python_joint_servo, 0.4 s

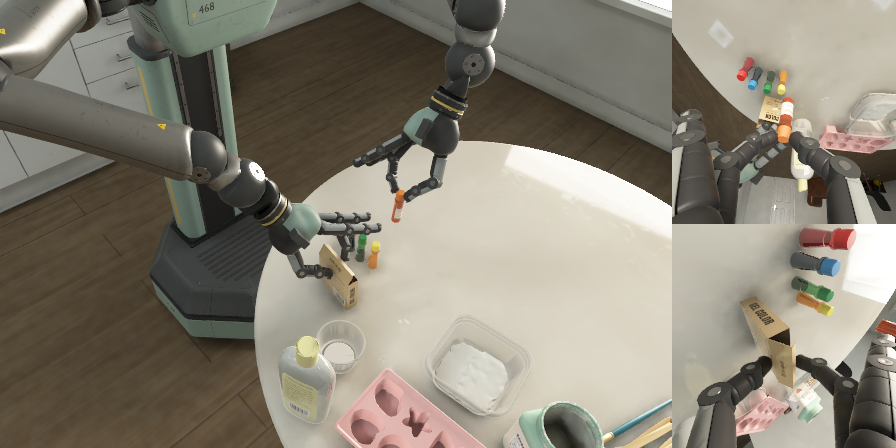R joints 93 54 -114 109 -27 -12 64, 620 -155 93, 50 44 -75, 13 82 56, 24, tips 0 -23 145, 23 98 133, 0 19 146, -23 98 133. L joints 93 20 -87 70 -71 19 -30, 638 -10 197, 1 -49 -87, 100 9 -4, 11, tips 0 15 145, 23 -93 138, 0 -14 147, -23 -93 138. Torso joints 667. Camera 992 -564 793, -46 50 -73, 69 72 5
right.servo_j([1.619, 0.937, -1.985, 1.894, -0.477, -0.211, 1.114])
right.gripper.move(0.024)
right.move_thumb(0.000, -0.023, 0.145)
right.move_index(0.023, 0.098, 0.133)
right.move_middle(0.000, 0.019, 0.146)
right.move_ring(-0.023, 0.098, 0.133)
left.servo_j([1.618, 0.345, -1.511, 1.218, -1.241, 0.327, -0.528])
left.gripper.move(0.011)
left.move_thumb(0.000, 0.015, 0.145)
left.move_index(0.023, -0.093, 0.138)
left.move_middle(0.000, -0.014, 0.147)
left.move_ring(-0.023, -0.093, 0.138)
torso.move(0.667)

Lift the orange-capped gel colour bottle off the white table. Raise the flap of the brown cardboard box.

right.servo_j([1.455, 1.064, -1.953, 1.854, -0.161, -0.022, 1.016])
right.gripper.move(0.014)
right.move_thumb(0.000, -0.016, 0.145)
right.move_index(0.023, 0.102, 0.129)
right.move_middle(0.000, 0.014, 0.147)
right.move_ring(-0.023, 0.102, 0.129)
left.servo_j([1.618, 0.344, -1.512, 1.216, -1.240, 0.328, -0.528])
left.gripper.move(0.000)
left.move_thumb(0.000, 0.009, 0.143)
left.move_index(0.023, -0.093, 0.137)
left.move_middle(0.000, -0.006, 0.144)
left.move_ring(-0.023, -0.093, 0.137)
